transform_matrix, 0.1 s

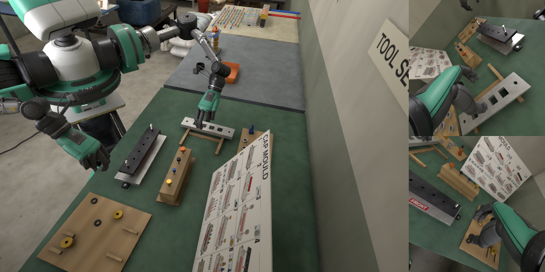R 426 -89 141, 1 -3 -100, 80 61 -1, 39, tips 15 20 124, 24 73 125, 6 73 125, -10 40 66, -22 39 60. L 395 357 82, 0 -1 -100, -44 90 0, 65, tips 15 -7 124, 23 -87 125, 6 -87 125, -10 -40 66, -22 -39 59. Base. Camera 968 -104 702, -56 46 -70, 60 80 4
right matrix: -0.606 0.795 0.010 0.426 0.795 0.606 -0.034 -0.089 -0.033 -0.012 -0.999 0.141; gripper: 0.039; thumb: 0.015 0.020 0.124; index: 0.024 0.073 0.125; middle: 0.006 0.073 0.125; ring: -0.010 0.040 0.066; little: -0.022 0.039 0.060
left matrix: -0.896 -0.445 -0.002 0.395 -0.445 0.896 -0.006 0.357 0.004 -0.004 -1.000 0.082; gripper: 0.065; thumb: 0.015 -0.007 0.124; index: 0.023 -0.087 0.125; middle: 0.006 -0.087 0.125; ring: -0.010 -0.040 0.066; little: -0.022 -0.039 0.059
base: 0.000 0.000 0.000

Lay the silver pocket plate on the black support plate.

right matrix: -0.606 0.795 0.010 0.427 0.795 0.606 -0.035 -0.088 -0.034 -0.013 -0.999 0.141; middle: 0.006 0.074 0.125; ring: -0.010 0.041 0.066; little: -0.021 0.039 0.059
left matrix: -0.839 -0.544 -0.001 0.389 -0.544 0.839 -0.007 0.385 0.005 -0.006 -1.000 0.064; thumb: 0.015 -0.008 0.124; middle: 0.006 -0.086 0.125; little: -0.021 -0.039 0.060
